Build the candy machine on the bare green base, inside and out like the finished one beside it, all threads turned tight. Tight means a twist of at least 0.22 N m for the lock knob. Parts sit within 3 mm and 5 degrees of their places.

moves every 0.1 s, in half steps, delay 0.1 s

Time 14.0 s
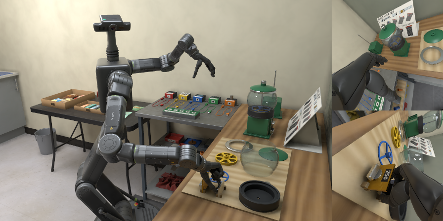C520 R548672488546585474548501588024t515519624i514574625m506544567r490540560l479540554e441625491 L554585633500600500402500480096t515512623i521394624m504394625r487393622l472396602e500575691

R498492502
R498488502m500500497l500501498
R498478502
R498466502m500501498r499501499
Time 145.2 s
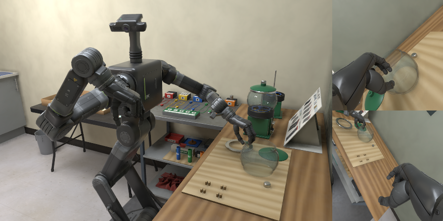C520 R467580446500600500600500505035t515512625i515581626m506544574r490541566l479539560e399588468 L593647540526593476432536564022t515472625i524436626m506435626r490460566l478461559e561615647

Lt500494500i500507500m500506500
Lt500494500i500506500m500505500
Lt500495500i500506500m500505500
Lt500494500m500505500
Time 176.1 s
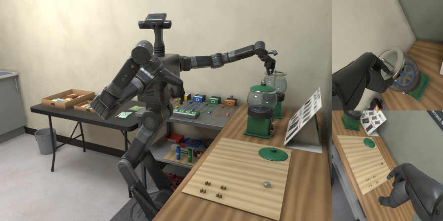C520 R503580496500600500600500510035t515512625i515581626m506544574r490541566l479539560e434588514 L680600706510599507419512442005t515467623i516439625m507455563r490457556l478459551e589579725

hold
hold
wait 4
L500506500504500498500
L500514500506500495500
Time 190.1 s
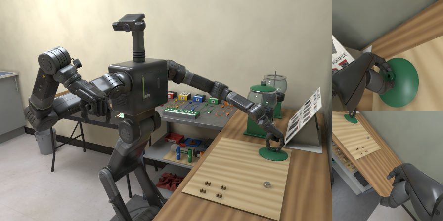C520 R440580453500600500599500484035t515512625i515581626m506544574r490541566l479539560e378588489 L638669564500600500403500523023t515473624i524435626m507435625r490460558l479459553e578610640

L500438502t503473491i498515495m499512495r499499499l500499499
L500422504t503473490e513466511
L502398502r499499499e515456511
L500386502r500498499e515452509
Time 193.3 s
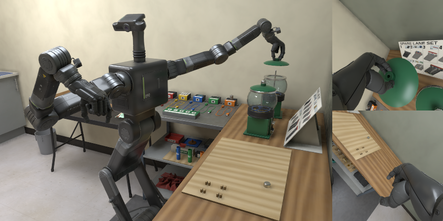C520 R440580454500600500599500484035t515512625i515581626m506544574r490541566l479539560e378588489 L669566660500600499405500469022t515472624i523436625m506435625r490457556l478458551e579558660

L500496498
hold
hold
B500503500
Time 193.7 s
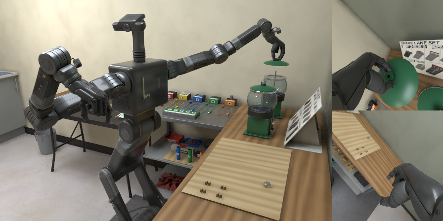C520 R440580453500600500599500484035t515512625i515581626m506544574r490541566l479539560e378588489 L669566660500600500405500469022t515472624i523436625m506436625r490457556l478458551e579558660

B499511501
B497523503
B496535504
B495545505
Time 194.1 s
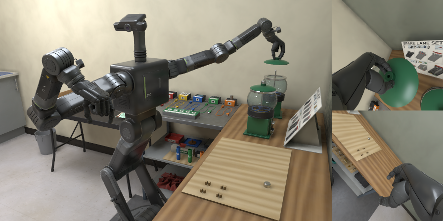C520 R443581457500600501599500484035t515512625i515581626m506544574r490541566l479539560e381588493 L671565665500600500405501468022t515472624i523436625m506436625r490457556l478458551e581558664

B494552506
B494557507
B494558507
B493557507
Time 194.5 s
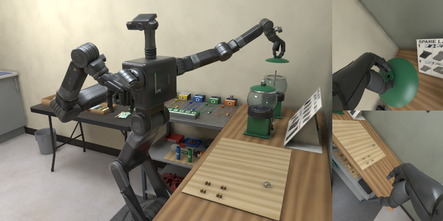C520 R459579478500600500599500486035t515512625i515581626m506544574r490541566l479539560e394588509 L683567690500600500406500466022t515472624i523436625m506436625r490457556l478458551e591558684

Lm500510496 B493553506
B495547505
L496494496 B496537504
B497527504
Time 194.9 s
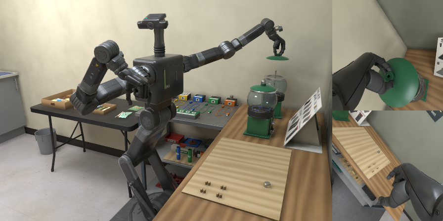C520 R472579497500600500599500488035t515512625i515581626m506544574r490541566l479539560e407588528 L693567713500600499406500465022t515472624i523436625m506435625r490457556l478458551e602558706

B498515502
hold
hold
hold
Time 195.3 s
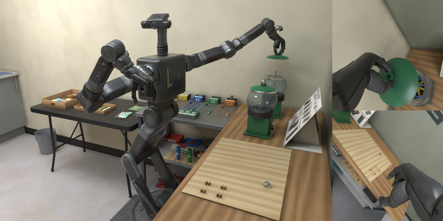C520 R475580501500600500599500488035t515512625i515581626m506544574r490541566l479539560e412588534 L695567718500600500407500464022t515472624i523436625m506435625r490457556l478458551e605558714

hold
hold
hold
hold
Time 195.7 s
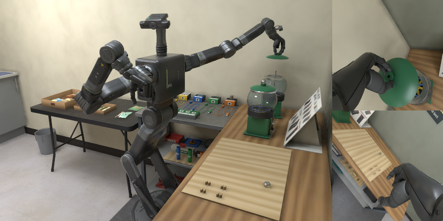C520 R475580501500600500599500488035t515512625i515581626m506544574r490541566l479539560e412588534 L695566718500600500407500464022t515472624i523436625m506435625r490457556l478458551e605558713

hold
hold
L495506494
L495520492
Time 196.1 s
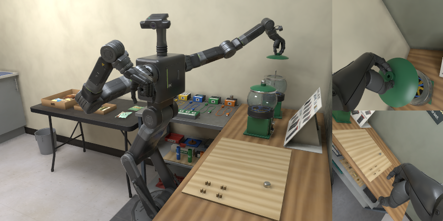C520 R475580501500600500599500488035t515512625i515581626m506544574r490541566l479539560e412588534 L695567718500600500407500464022t515472624i523436625m506435625r490457556l478458551e605558714

L495542492
L495556488
L493564493
L495560494
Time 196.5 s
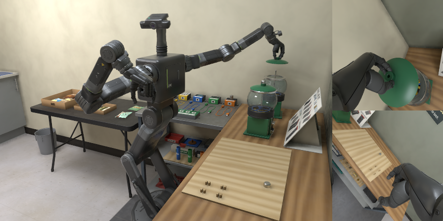C520 R475580501500600500599500488035t515512625i515581626m506544574r490541566l479539560e412588534 L694576716500600500407500464022t515472624i523436625m506435625r490457556l478458551e604565718

L498546496
L498530496
L498518498
L498510500t502473490
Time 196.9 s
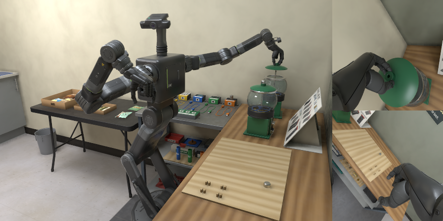C520 R475580501500600500599500488035t515512625i515581626m506544574r490541566l479539560e412588534 L694585715500600500407500464022t515472624i523436625m506435625r490457556l478458551e603571723

L500502500
hold
hold
hold
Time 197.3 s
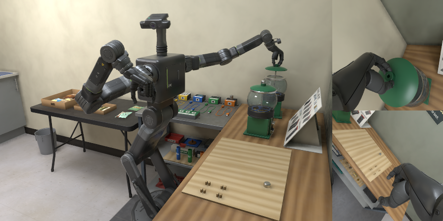C520 R475580501500600500599500488035t515512625i515581626m506544574r490541566l479539560e412588534 L694586716500600500407500464022t514472624i523436625m506435625r490457556l478458551e602572724

hold
hold
L498496496
hold
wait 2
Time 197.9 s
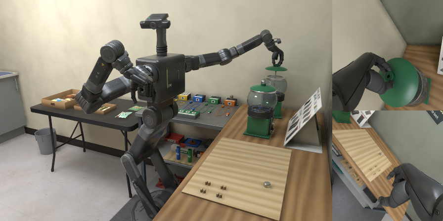C520 R475580501500600500599500488035t515512625i515581626m506544574r490541566l479539560e412588534 L694586715500600500407500464022t514472624i523436625m506435625r490457556l478458551e602572724

L500496500
L500500504498500498500
L500502504496500496500
L500506504
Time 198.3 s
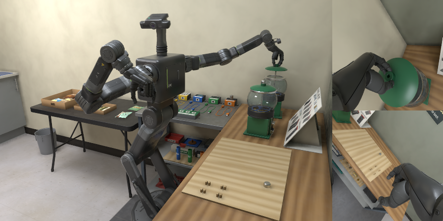C520 R475580501500600500599500488035t515512625i515581626m506544574r490541566l479539560e412588534 L694586716501600499407500464022t514472624i523436625m506435625r490457556l478458551e602572724

L500506500
L500506500
L500506498
L500508498
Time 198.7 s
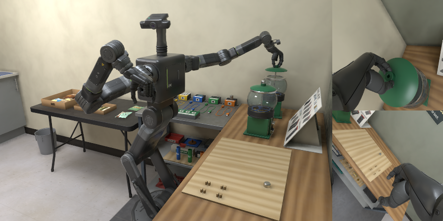C520 R475580501500600500599500488035t515512625i515581626m506544574r490541566l479539560e412588534 L694588716501600498407501464022t514472624i523436625m506435625r490457556l478458551e601574726

L498508500
L498508500
hold
hold
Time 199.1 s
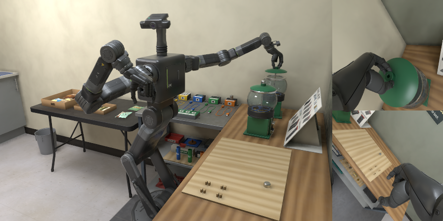C520 R475580501500600500599500488035t515512625i515581626m506544574r490541566l479539560e412588534 L694591716502600498407501464022t514472624i523436625m506435625r490457556l478458551e601575727

hold
L500506500
L500518500i498517494m500510497
L500530500
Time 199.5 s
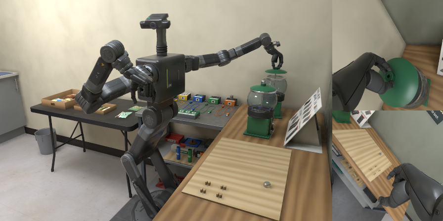C520 R475580501500600500599500488035t515512625i515581626m506544574r490541566l479539560e412588534 L694592716501600498407501464022t514472624i523436625m506435625r490457556l478458551e601575727

L500534500
L500528500
L500520500
L500512500t505473491
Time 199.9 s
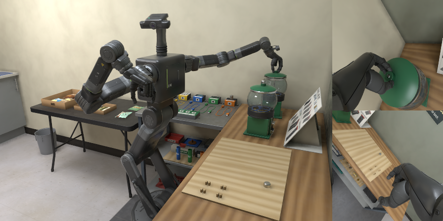C520 R475580501500600500599500488035t515512625i515581626m506544574r490541566l479539560e412588534 L694598716501600498407501464022t514472624i524436625m506435626r490457556l478458551e600577729

L500506500
L500502500
hold
hold
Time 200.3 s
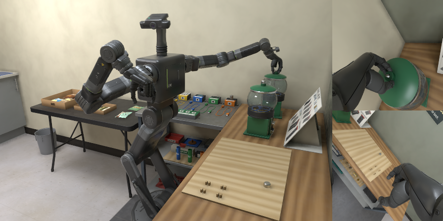C520 R475580501500600500599500488035t515512625i515581626m506544574r490541566l479539560e412588534 L694600716502600498407501464023t515473624i524436625m506435626r490457556l478458551e599578730

L500498500t502486496i499509497m500505498
Lt500501500i500501500m500501500
Li500499500m500499500
Lt500501500i500498500m500498500
Lt500501500i500498500m500497500
Lt500502500i500497500m500497500
Lt500507500i499492500m500493500r500502503l500502502
Lt500511500i499488500m500488500r500503504l500501503
Lt500515500i500484500m500484500r500500505l501502505
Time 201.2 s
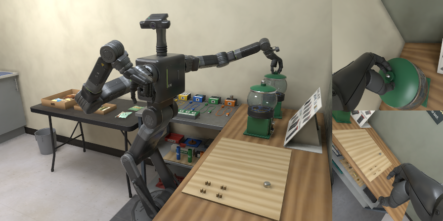C520 R475580501500600500599500488035t515512625i515581626m506544574r490541566l479539560e412588534 L694599716502600498407501464036t515479625i524428626m506428626r490458558l478459552e599578730

Lt500517500i500483500m500483500r500501503l500501503
Lt500518499i500482499m500483499
Lt501518499i500483499m500483499r500500502l500500502
Lt501516498i500485498m500484499r500500502
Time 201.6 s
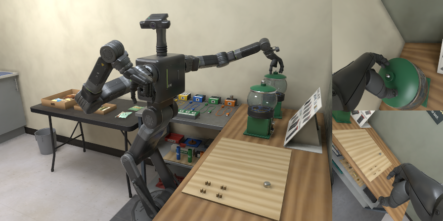C520 R475580501500600500599500488035t515512625i515581626m506544574r490541566l479539560e412588534 L694599716502600498407501464078t514499624i524407625m506407626r490460562l478460556e599578730

Li500491499r500500502
Lr500500502l501500502
Li500499500r500500502
Lr500500502
Ll500501501
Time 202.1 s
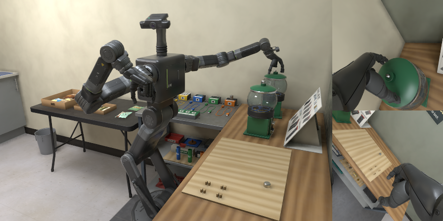C520 R475580501500600500599500488035t515512625i515581626m506544574r490541566l479539560e412588534 L694599716502600498407501464096t515512623i524395624m506394625r490460565l479460559e599578730

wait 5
L500496500
L500494500
L500490498
L500484498
L500472498
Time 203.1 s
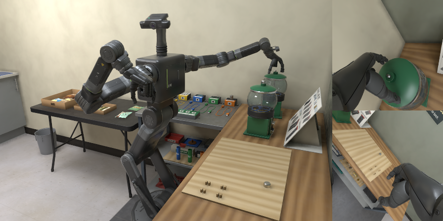C520 R475580501500600500599500488035t515512625i515581626m506544574r490541566l479539560e412588534 L694599716502600498407501464096t515512623i524395624m506394625r490460566l479461560e599578729

L489464489500496498500
L473456472498488496500
L454460456495476494500e490492519
L436470440491468495500
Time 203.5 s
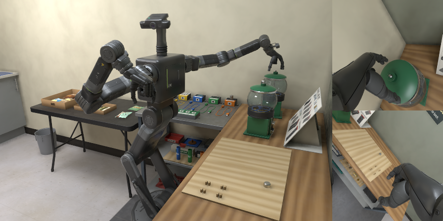C520 R475580501500600500599500488035t515512625i515581626m506544574r490541566l479539560e412588534 L692592714503600497408502461096t515512623i524395624m506394625r490460566l479461560e599576729

L425482431491464493500
L423492427491464493500
L425498427493462493500
L427504426493462493500
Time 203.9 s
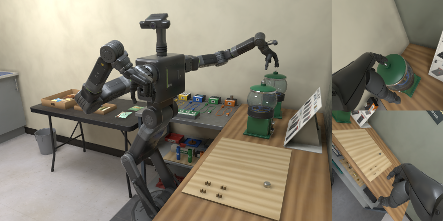C520 R475580501500600500599500488035t515512625i515581626m506544574r490541566l479539560e412588534 L678588701510599493419504441096t515512623i524395624m506394625r490460566l479461560e597576733

L431516432493464491500
L440536441493464491500e509506487
L454558454495466492500e504498496
L469584469495470494500e500502500
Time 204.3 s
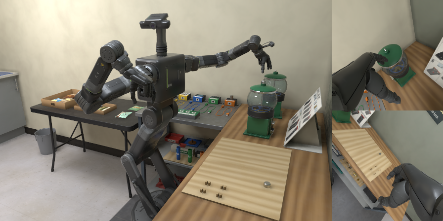C520 R475580501500600500599500488035t515512625i515581626m506544574r490541566l479539560e412588534 L665591689518598492437506423096t515512623i524395624m506394625r490460566l479461560e598578731

L482602484497476494500e496516504
L496614496498480496500
L504608504498482496500
L511588509498486496500
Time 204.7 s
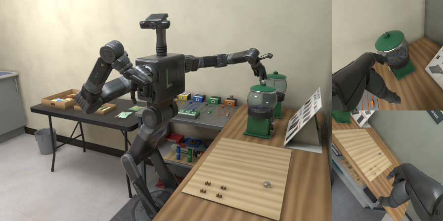C520 R475580501500600500599500488035t515512625i515581626m506544574r490541566l479539560e412588534 L660609684524597494452507413096t515512623i524395624m506394625r490460566l479461560e598581731

L513560509500492498500
L515536511500496500500
L515520509
L513510509
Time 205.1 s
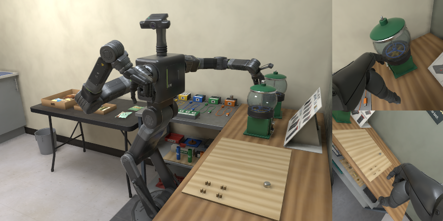C520 R475580501500600500599500488035t515512625i515581626m506544574r490541566l479539560e412588534 L663623686526596495458507409096t515512623i524395624m506394625r490460566l479461560e598584731

L509504507
hold
hold
hold
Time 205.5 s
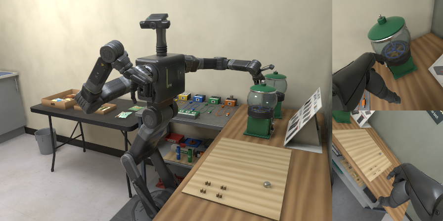C520 R475580501500600500599500488035t515512625i515581626m506544574r490541566l479539560e412588534 L664625687526596495458507409096t515512623i524395624m506394625r490460566l479461560e597585731

hold
hold
L502500500
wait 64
L502500502
L506500503
L509500507
L509500507
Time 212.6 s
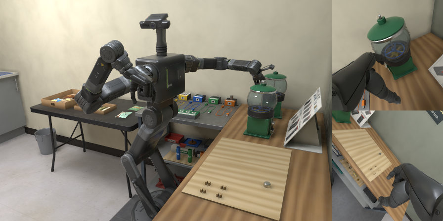C520 R475580501500600500599500488035t515512625i515581626m506544574r490541566l479539560e412588534 L665625688526596495458507409096t515512623i524395624m506394625r490460566l479461560e597585731

L509500507
hold
L504500504
L504498502
